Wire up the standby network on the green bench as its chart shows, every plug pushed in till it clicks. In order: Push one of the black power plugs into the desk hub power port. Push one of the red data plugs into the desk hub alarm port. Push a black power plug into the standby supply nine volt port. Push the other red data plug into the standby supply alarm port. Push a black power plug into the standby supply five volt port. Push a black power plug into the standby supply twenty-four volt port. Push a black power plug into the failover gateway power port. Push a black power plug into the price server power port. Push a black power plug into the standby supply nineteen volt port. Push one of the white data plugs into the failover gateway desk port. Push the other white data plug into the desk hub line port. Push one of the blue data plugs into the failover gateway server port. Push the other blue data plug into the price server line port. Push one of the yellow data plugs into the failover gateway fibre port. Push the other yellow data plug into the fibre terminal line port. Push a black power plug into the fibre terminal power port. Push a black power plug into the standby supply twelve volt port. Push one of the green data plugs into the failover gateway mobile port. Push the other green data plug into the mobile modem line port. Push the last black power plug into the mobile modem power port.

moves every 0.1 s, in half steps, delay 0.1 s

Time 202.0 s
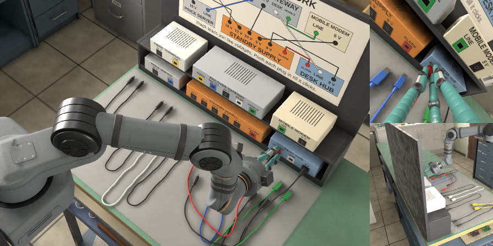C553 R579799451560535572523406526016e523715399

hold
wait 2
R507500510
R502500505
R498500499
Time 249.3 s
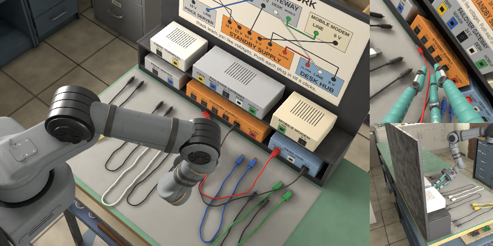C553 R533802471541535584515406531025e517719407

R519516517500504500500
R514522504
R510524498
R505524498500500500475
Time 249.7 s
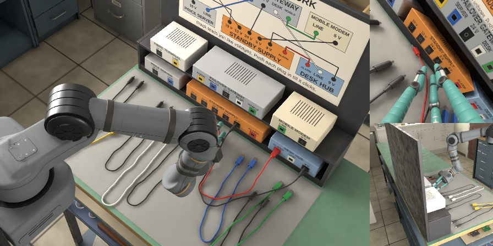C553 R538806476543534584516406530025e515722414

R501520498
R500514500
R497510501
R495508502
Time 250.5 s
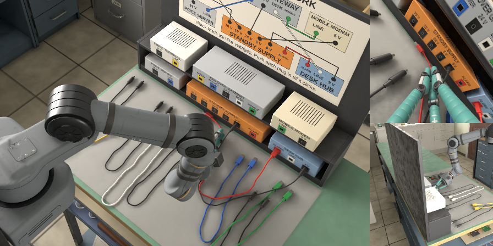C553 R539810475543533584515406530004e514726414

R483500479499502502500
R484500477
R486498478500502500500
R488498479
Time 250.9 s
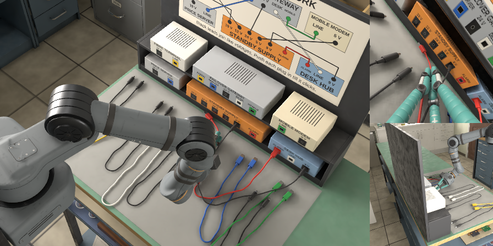C553 R535809472544534583516406530004e514726409

R489496482500502500500
R489498482
R489498482
R489498482
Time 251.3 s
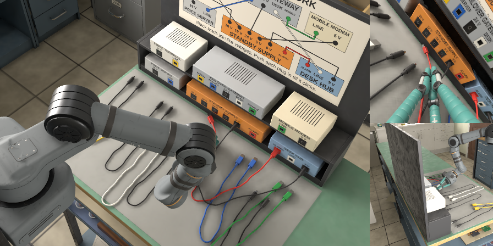C553 R533809468545534582517406530004e515726406

R489498482500502500500
R489498482
R488498483
R489498482500502500500
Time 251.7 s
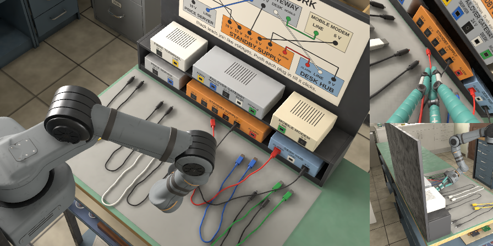C553 R530808464546534582517406530004e514726400

R489498482
R489498482
R489500482e505508474
R486500483500502500500
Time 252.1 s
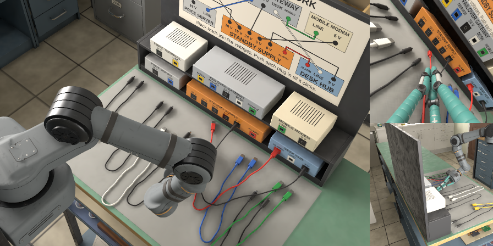C553 R528808460547534581517406530004e514727396

R486500483
R489500482
R489500482
R489500482500502500500
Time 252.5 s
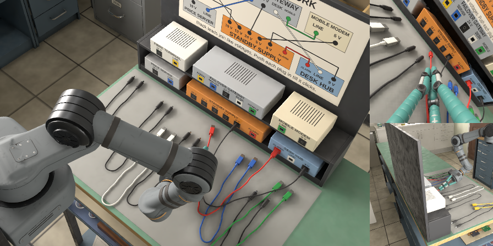C553 R525808456548534581517406530004e514729388

R489502482
R489502482
R489502482
R489500482502502501500
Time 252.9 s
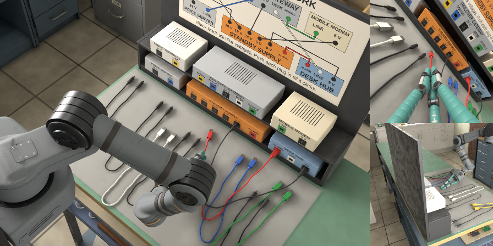C553 R522808452549534580517406530004e512730382

R489502482
R487502481500502500500
R489502482
R489502482
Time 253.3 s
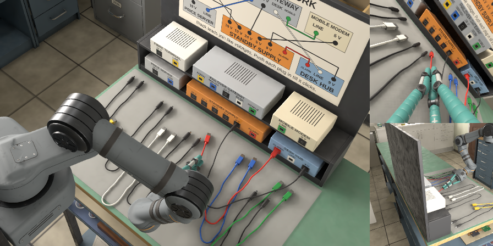C553 R520808448550534580518406529004e510732375

R489502482499502502500
R489502482
hold
R497502497
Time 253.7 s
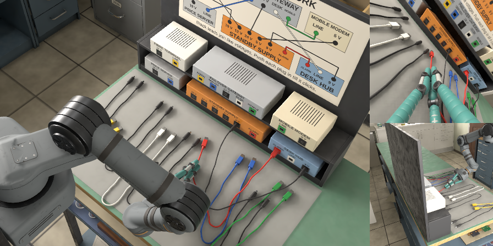C553 R517809444551534579519406529004e508734369

hold
hold
hold
R495500491
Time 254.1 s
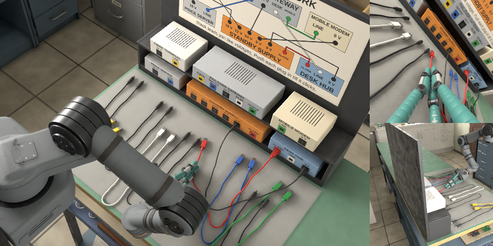C553 R517809444550534579519406529004e508734369

R491502485
R489502482500502500500
R489500482500502500525
R492498488
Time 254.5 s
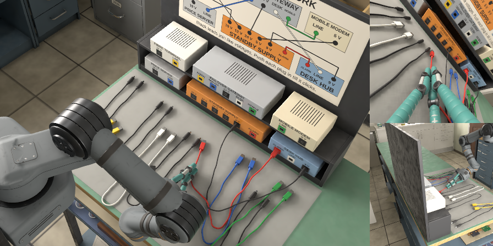C553 R515809441551534579519406529004e505735362

R497498497
hold
R501496503
R503480508
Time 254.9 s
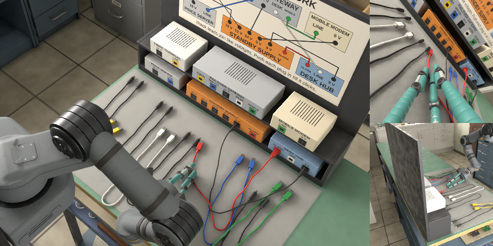C553 R515809440551534579519406528024e505735361

R506464516500498500500
R510468526500496500500
R514484533501494498500
R511494525
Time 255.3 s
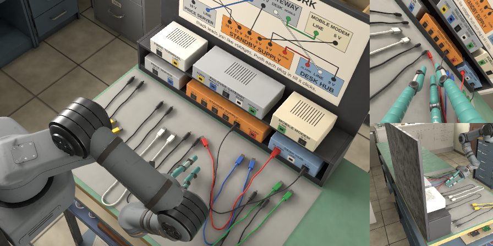C553 R516803444550535580519406529029e510728369

hold
R500498500500500500500
R500500500
hold
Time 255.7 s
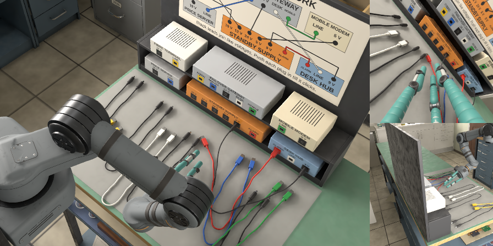C553 R517802446549534580518406529029e510727371

hold
hold
R504482500500496500500
R510466502500492500500
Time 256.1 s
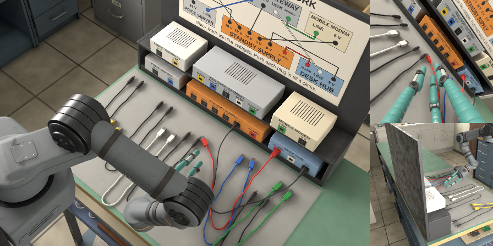C553 R517803447549534580518406529029e510728371

R513470506500480500500
R516482509502470501500
R518490508502464501500
R520494509500464500500
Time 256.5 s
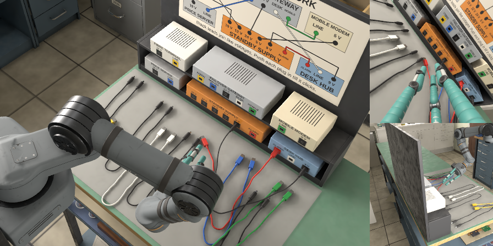C553 R520797448537534586514406531029e516718373

R523494508498464499500
R522494510500464500500
R521494507500464500500
R521496507501466498500
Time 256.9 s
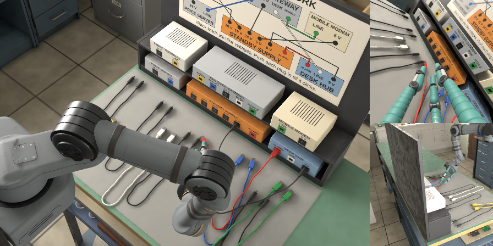C553 R525795450512534593505406534029e522711379

R521496507501466498500
R518500508500466500500
R515504505498466499500
R514510504498470499500
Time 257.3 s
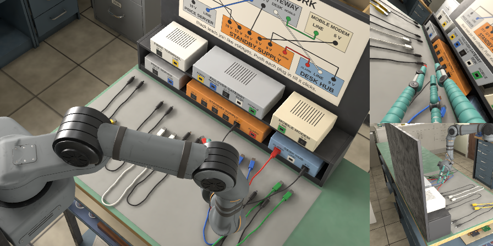C553 R529795451486534593495406533029e525712384

R514522504500482500500
R512532503
R508526501
R504512502
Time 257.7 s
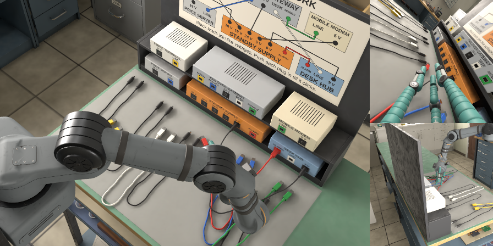C553 R531799452472534590491406533029e524721387

hold
R503502499
hold
hold
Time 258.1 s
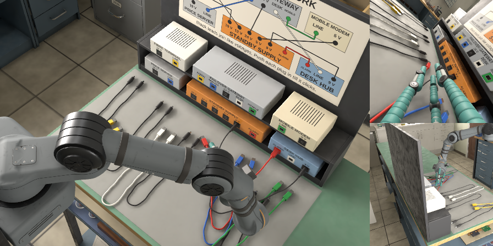C553 R532801452473534590490406533029e524723387

R498500510500500500496
R496502518
R495504522
R495504522
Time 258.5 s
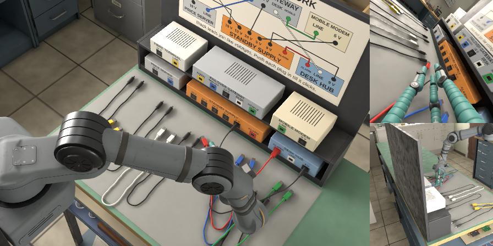C553 R531801454473534590491406533025e524723389

R495502522
R495502520
R495504520
R495504522
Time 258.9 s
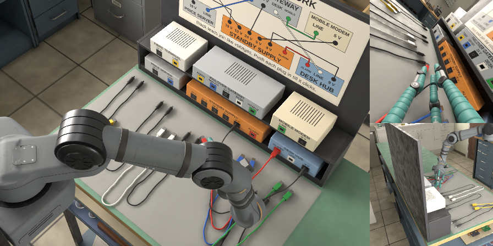C553 R530801458473534590491406533025e523723392

R495504522
R495504520
R496508518
R497512516
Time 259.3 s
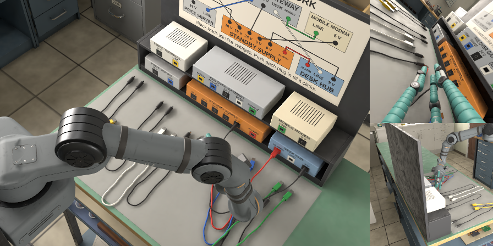C553 R529802463473534590491406533025e523724396

R496516514
R496518509
R499520506
R501522503
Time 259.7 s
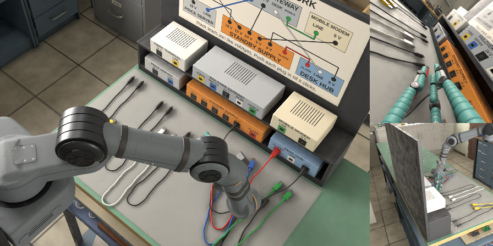C553 R528806466473534590491406533025e521729398

R502518501
R500514500499500497475
R498512499
R496512498
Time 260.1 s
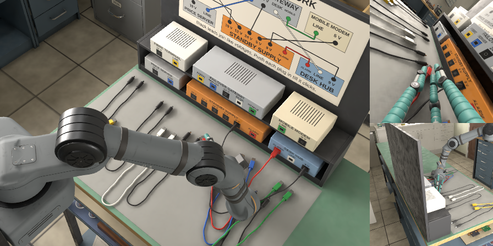C553 R528808466473533590490406532023e520732398

R500508500
R500500500
R500478500498500499500
R500454500
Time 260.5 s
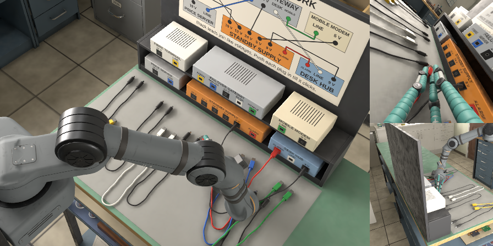C553 R528808466473534590490406533017e521728398

R500446500
R497452501
R499472502
R500490500
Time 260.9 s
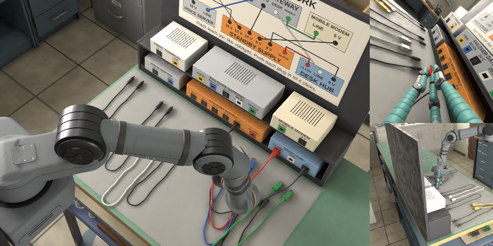C553 R528798466474535590490406533017e524717399

hold
hold
hold
hold
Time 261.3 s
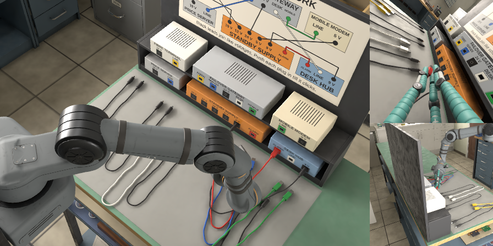C553 R528798466473534590490406533016e524718399

hold
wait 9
R508496497500508500500
R516494494500518500500
R522494490500526500500
